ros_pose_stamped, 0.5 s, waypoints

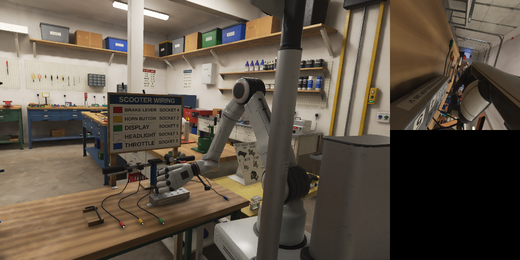R 528 320 68, 59 68 -44, -73 68 6, 0, tips 24 49 155, 26 76 158, 10 63 94, -14 60 84, -31 58 76. Camera -478 556 522, 91 -38 -16, -38 -92 5
pose: {position: {x: 0.5283, y: 0.3202, z: 0.0678}, orientation: {x: -0.325, y: 0.783, z: 0.236, w: 0.476}}
gripper: {position: 0.0000}
thumb: {thumb_x: 0.0240, thumb_y: 0.0488, thumb_z: 0.1546}
index: {index_x: 0.0261, index_y: 0.0764, index_z: 0.1575}
middle: {middle_x: 0.0096, middle_y: 0.0627, middle_z: 0.0936}
ring: {ring_x: -0.0143, ring_y: 0.0597, ring_z: 0.0836}
little: {little_x: -0.0306, little_y: 0.0578, little_z: 0.0758}

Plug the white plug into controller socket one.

pose: {position: {x: 0.5280, y: 0.3199, z: 0.0642}, orientation: {x: -0.327, y: 0.782, z: 0.233, w: 0.478}}
thumb: {thumb_x: 0.0242, thumb_y: 0.0530, thumb_z: 0.1526}
index: {index_x: 0.0268, index_y: 0.0721, index_z: 0.1553}
middle: {middle_x: 0.0089, middle_y: 0.0627, middle_z: 0.0948}
ring: {ring_x: -0.0143, ring_y: 0.0597, ring_z: 0.0845}
little: {little_x: -0.0301, little_y: 0.0579, little_z: 0.0762}
